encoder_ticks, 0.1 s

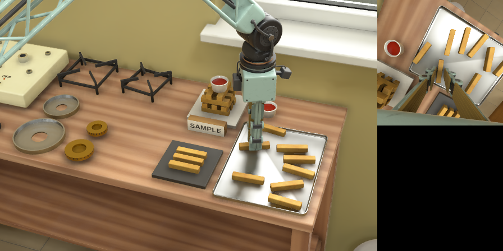R joints -49 55 84 0 42 26, 624 675 40, -1 -1 -100, 38 -93 0, 27. Torso joints 157. Base. Camera 960 -603 1131, -30 73 -62, 94 35 -4
1494,2672,3002,2048,2522,2349,27,157,0,0,2048

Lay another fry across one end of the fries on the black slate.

1495,2675,3007,2051,2509,2347,15,157,0,0,2048
